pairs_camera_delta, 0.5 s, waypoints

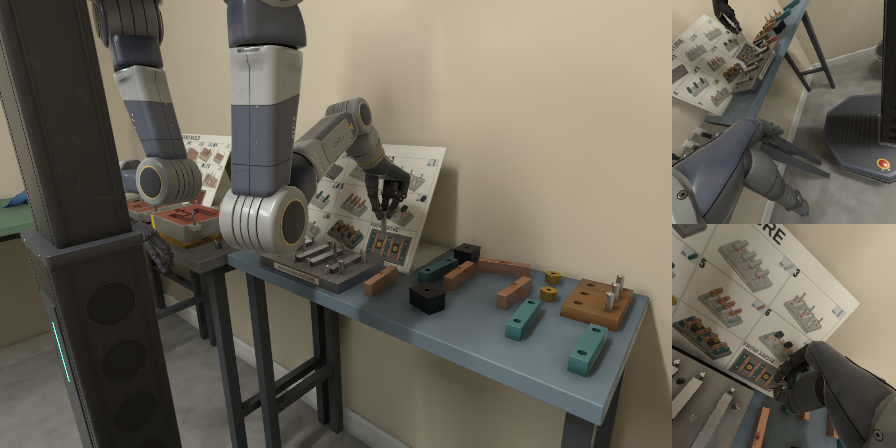R 104 -25 886, 4 95 30, 72 -23 66, 4, tips 15 36 124, 24 54 125, 6 56 125, -10 43 56, -22 42 51. L -464 106 961, 4 95 30, -100 4 1, 96, tips 15 12 123, 21 -106 124, 4 -106 125, -13 -107 122, -28 -104 102. Base. Camera 1203, -4 -95 -30

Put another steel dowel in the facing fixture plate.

R: position x=-153 y=-24 z=+103 rotation rx=-0.3 ry=-12.4 rz=-3.5 grip=-4 thumb thumb_x=+0 thumb_y=+6 thumb_z=-2 index index_x=-1 index_y=-3 index_z=-1 middle middle_x=+0 middle_y=-3 middle_z=-1 ring ring_x=+0 ring_y=-1 ring_z=+0 little little_x=+0 little_y=+0 little_z=+0 | base forward=+0 left=+0 turn_left=+0.0
